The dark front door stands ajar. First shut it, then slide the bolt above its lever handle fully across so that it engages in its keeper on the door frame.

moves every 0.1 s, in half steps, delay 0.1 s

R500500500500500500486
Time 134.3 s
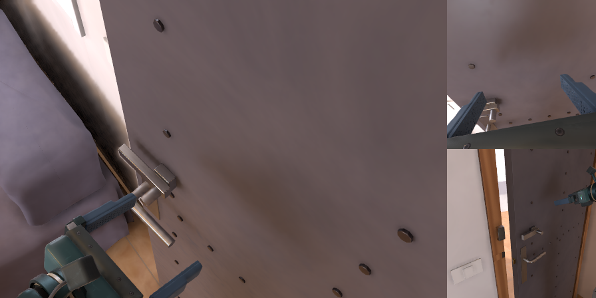C562 R491653302568535564570494429110

R494510510500498504500
R486528522498496512500
R480540532496494518500
R478544534494494518500
R480542532494496516473
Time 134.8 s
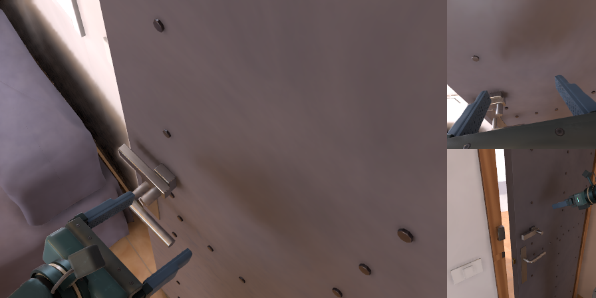C562 R489658306564541565572499431096

R478540530492496516500
R480538530492496514500
R478540530492498514477
R474546534490500514500
R468550536486500514500
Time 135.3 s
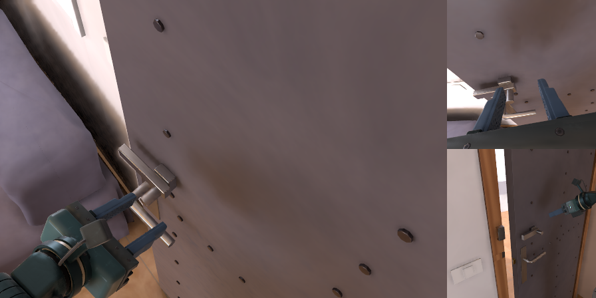C562 R484668314556553564574504432046

R466554538484500512500
R466552536482502510500
R466550532482504508500
R474536524486504504500
R486520512
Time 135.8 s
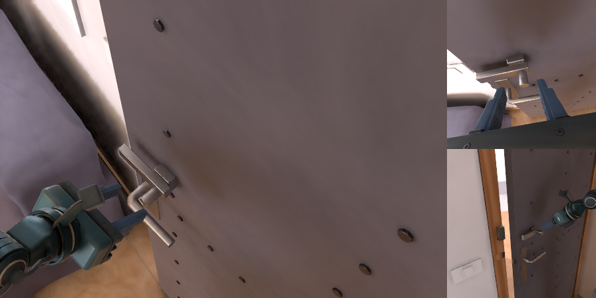C562 R476681322552566555572501431046

hold
hold
R504498502
R524494518
R548490534
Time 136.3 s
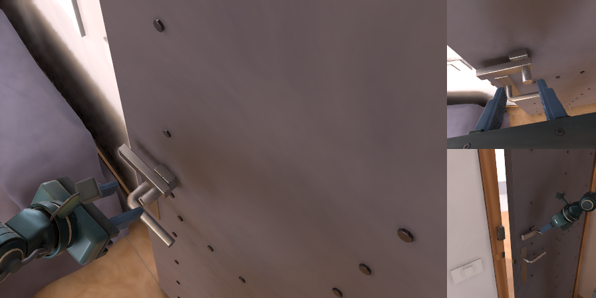C562 R475682324552567553572500430046

R560488541
R558490541
R546492540
R536496536
R530498530500502500500
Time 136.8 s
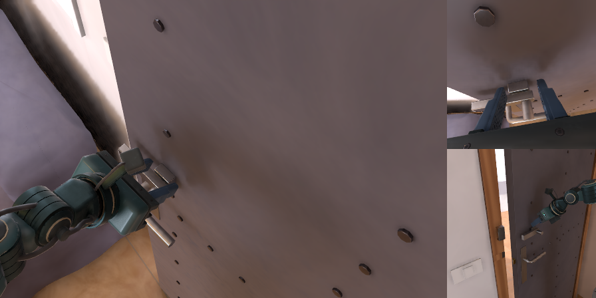C562 R488680333552567553572500430046

R528502530500504500500
R532500532500506500500
R538500538502508500500
R540500538502510500500
R538500536500510500500
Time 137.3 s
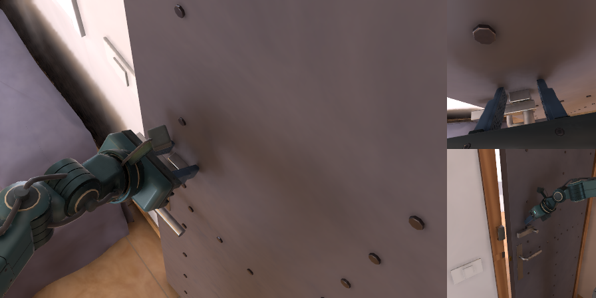C562 R496679341554567551569500427046

R536500534500508498500
R536500532500508498500
R532500528500506500500
R530500526500506500500
R528500524500506500500
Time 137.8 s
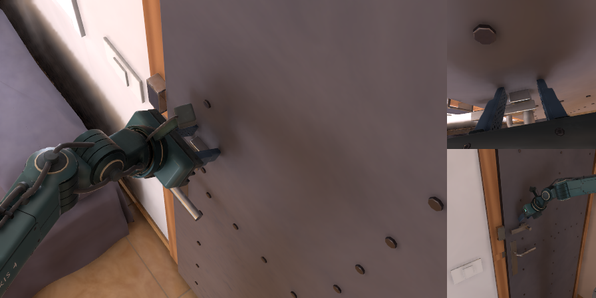C562 R504680348557567547564500423046

R524500520
R518500516500504500500
R514500512
R510500508
R510500508502500498500
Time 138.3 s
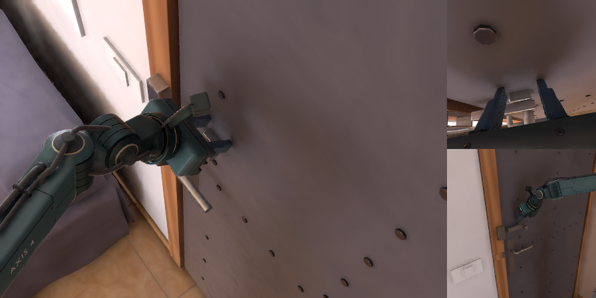C562 R508680352558568545561500421045

hold
hold
R494502494
R476506482
R458516466
R452526462
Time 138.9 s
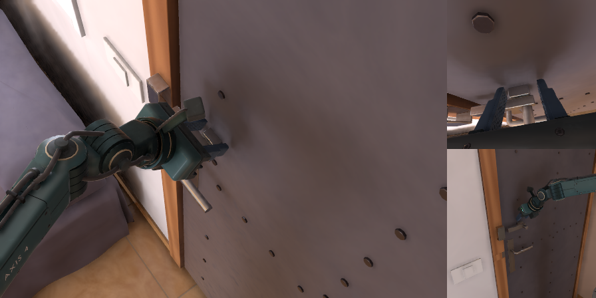C562 R506680350559567545561500421046

R468538474
R486546490500500500486
R500544500
R504536504
R504522502
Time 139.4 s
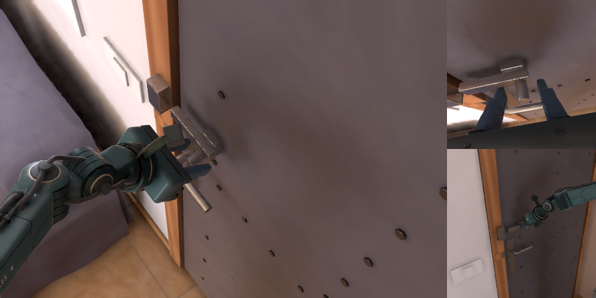C562 R500690346559567545561500421046

R502510502
hold
R500500500500500500468
hold
hold
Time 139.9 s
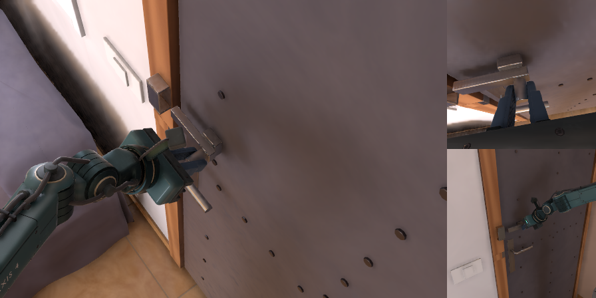C562 R501692346559567545561500421017

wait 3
R494500508
R488500516
R478500528
R470498538
R468498542
R468498542
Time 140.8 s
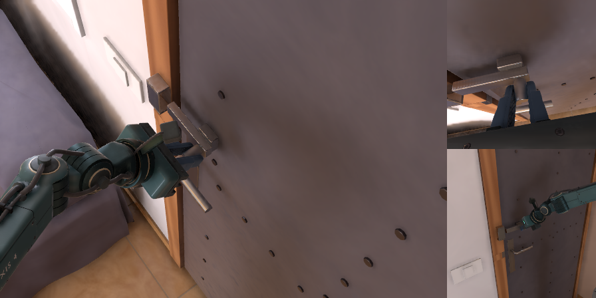C562 R499692349560567544560499420018

R468498540
R470500538
R476498532502498502500
R480498526
hold
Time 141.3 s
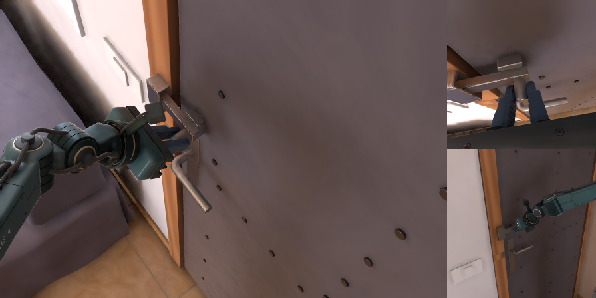C562 R493692356560567544560499420018

hold
R494498510502498502510
R498498502502498502516
R500498500
hold
hold
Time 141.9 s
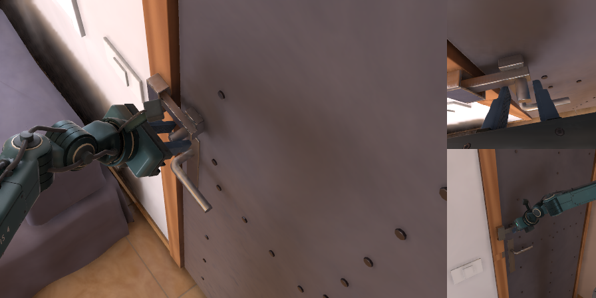C562 R493691356559567545561500421034

R498500498500500500526
R486488488
R468474476
R450456463
R438444453
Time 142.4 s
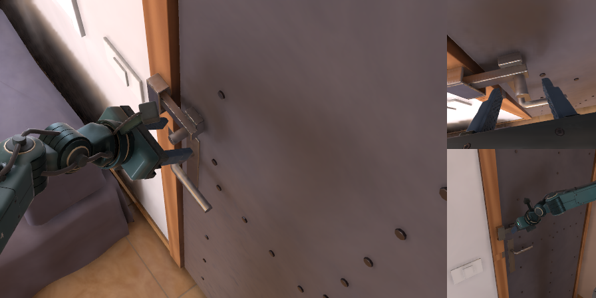C562 R490689354559567545561500421060

R433438449
R433438449
R442446455
R454456464
R474476480
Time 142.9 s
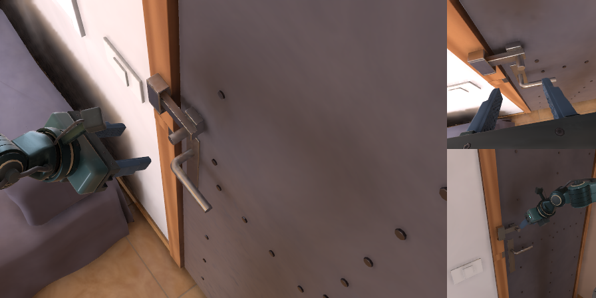C562 R475675342559567545561500421060

hold
hold
hold
hold
hold
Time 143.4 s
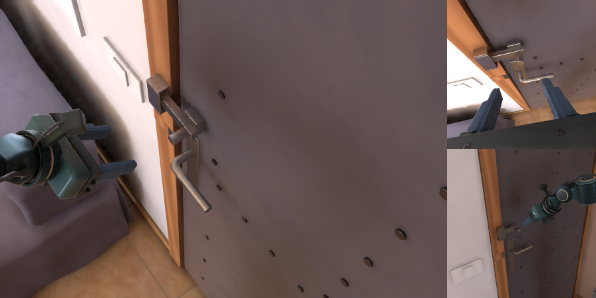C562 R472672340559567545561500421060

hold
hold
hold
hold
hold
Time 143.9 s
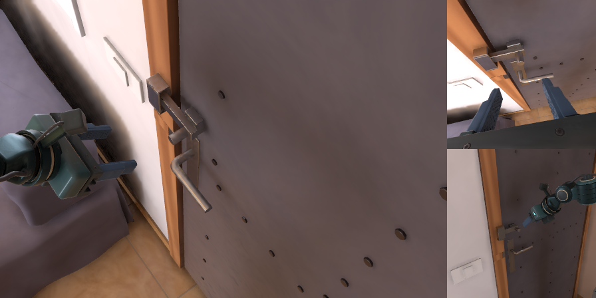C562 R472672340559567545561500421060

done
